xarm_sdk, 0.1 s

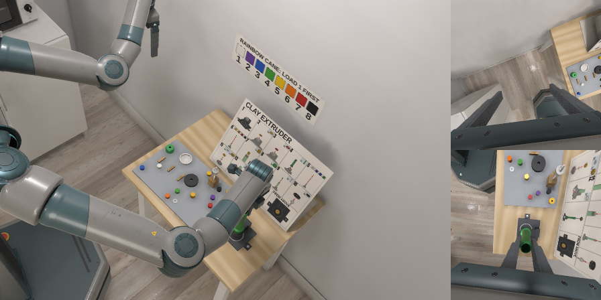R 677 -425 161, 0 0 -100, 98 18 0, 28. L 675 308 310, 0 0 -100, 0 -100 0, 128. Base. Camera 146 -857 1434, 39 44 -81, 85 -51 13
right.set_servo_cartesian([677.5, -424.6, 160.8, -179.9, 0.1, 100.3])
right.set_gripper_position(185)
left.set_servo_cartesian([675.3, 307.8, 310.2, -179.9, 0.1, 0.0])
left.set_gripper_position(850)
base.move(0.0, 0.0, 0.0)

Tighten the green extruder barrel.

right.set_servo_cartesian([677.8, -424.7, 160.7, -179.9, 0.1, 85.5])
right.set_gripper_position(122)
left.set_servo_cartesian([675.2, 307.7, 310.3, -180.0, 0.1, 0.0])
